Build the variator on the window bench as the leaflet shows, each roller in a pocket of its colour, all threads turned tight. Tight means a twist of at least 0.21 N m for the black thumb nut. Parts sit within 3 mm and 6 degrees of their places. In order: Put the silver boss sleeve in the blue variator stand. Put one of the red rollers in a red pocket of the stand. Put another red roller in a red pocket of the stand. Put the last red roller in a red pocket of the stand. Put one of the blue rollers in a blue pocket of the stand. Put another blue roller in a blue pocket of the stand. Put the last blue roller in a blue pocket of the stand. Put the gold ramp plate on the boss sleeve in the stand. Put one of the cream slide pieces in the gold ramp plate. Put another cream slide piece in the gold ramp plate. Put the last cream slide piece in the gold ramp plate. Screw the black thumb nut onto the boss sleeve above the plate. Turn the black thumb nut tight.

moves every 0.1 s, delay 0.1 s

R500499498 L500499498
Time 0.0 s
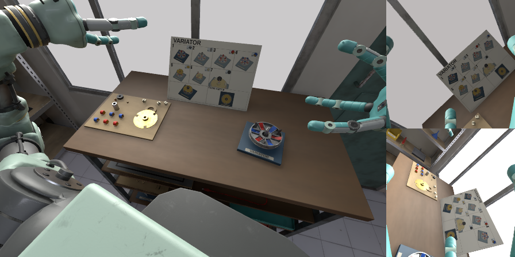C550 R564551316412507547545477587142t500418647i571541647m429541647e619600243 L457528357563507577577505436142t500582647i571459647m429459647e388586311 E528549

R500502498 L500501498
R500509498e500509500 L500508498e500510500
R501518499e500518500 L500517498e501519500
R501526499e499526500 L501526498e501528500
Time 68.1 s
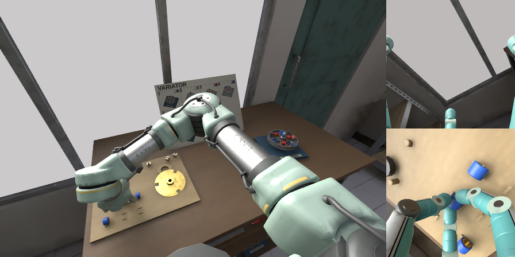C536 R441628327484591539535542416009t500493646i514507646m488506646e508556341 L369533259468507595595505531142t500582647i571459647m429459647e372590175 E470536

R508465503501498500500m512495494
R515461506501497499500
R526462511500494499500
R535467515500492498500
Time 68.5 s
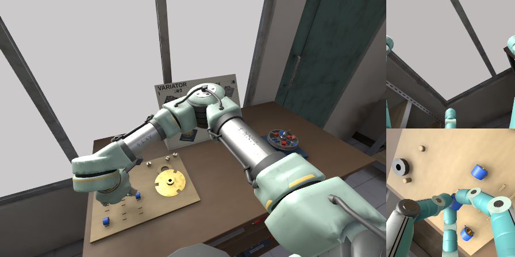C536 R443618328483590539537543417008t500493645i514508646m488506646e511548342 L369533259468507595595505531142t500582647i571459647m429459647e372590175 E470536

R544474519500489497500
R548480521501488497500
R552485522501488496500
R554489522501487496500
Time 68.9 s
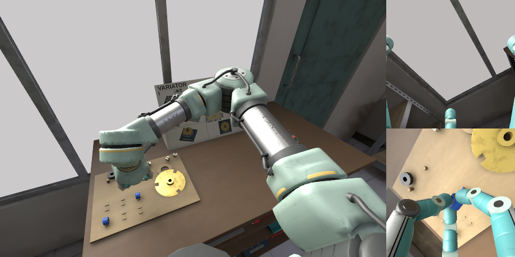C536 R457608334481591537548542423008t500493645i514508646m488506646e528541346 L369533259468507595595505531142t500582647i571459647m429459647e372590175 E470536

R554490523501487495500e565490501
R555492524501487495500e564491496
R555492524502488494500e563492493
R555493523503488493500
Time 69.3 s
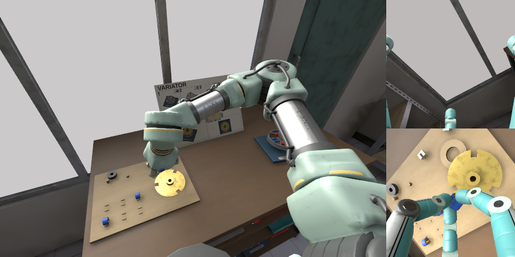C536 R473605341480591536560540431008t500493645i514508646m488506646e551537347 L369533259468507595595505531142t500582647i571459647m429459647e372591175 E470536

R555493523503488492500
R555493524503487491500
R555493524503487491500
R555494523503488490500
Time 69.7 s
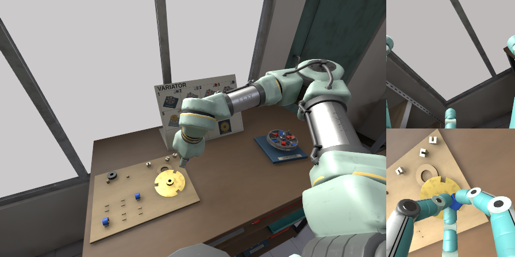C536 R493603350482592536573536442008t500493645i514508646m488506646e573536343 L369534259468507595595505531142t500582647i571459647m429459647e372591175 E470536

R554495523504488490500
R554495524504488489500t500506497i488494494m513496494
R554495524503488489500
R554495524502488489500
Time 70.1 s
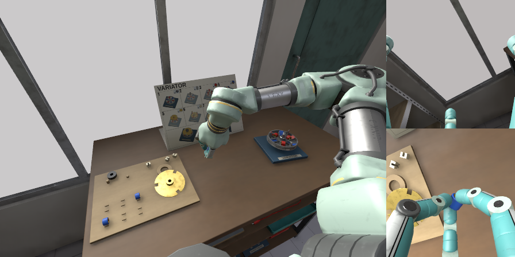C536 R514601360488592537586528458008t500493645i514508646m488506646e591537335 L369534259468507595595505531142t500582647i571459647m429459647e372591175 E470536

R554495523501488490500e536507475
R555495523500487491500
R555496523498487492500
R555496524496487493500
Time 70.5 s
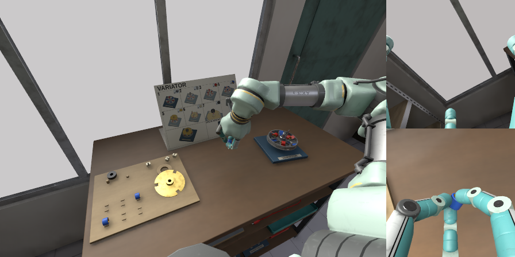C536 R534600369494593537594517472008t500493646i515507646m488506646e605541326 L369533259468507595595505531142t500582647i571459647m429459647e372591175 E470536

R554497524494486495500
R555497524493486496500
R555498524491485498500
R555498524490485500500
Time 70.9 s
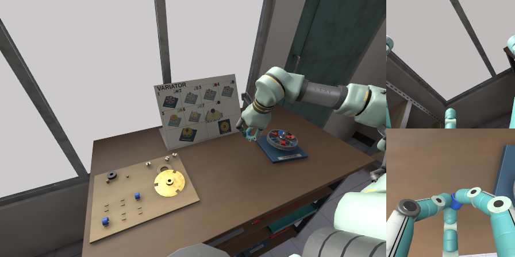C536 R554599378494595530599510488008t500493646i515507646m488506646e613547318 L369533259468507595595505531142t500582647i571459647m429459647e371591175 E470536

R553498524489485502500
R552499523488485503500
R549502523488485503500
R546505521488486503500
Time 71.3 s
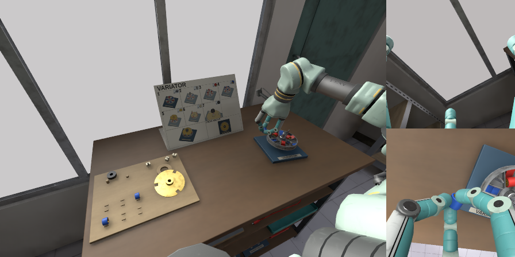C536 R573599387488598515599511504008t500493646i515507646m488506646e614548317 L369533259468507595595505531142t500582647i571459647m429459647e371591175 E470536

R541510519490488504500i487495493
R535515515492490504500
R524519510495493502500
R513520505
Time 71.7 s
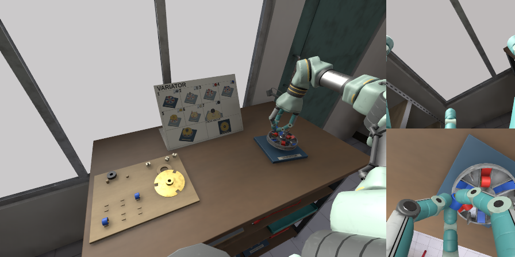C536 R588603393482598498597518518008t500493646i514507646m488506647e607545324 L369533259468507595595505531142t500582647i571459647m429459647e371591175 E470536

R505514501
hold
hold
hold
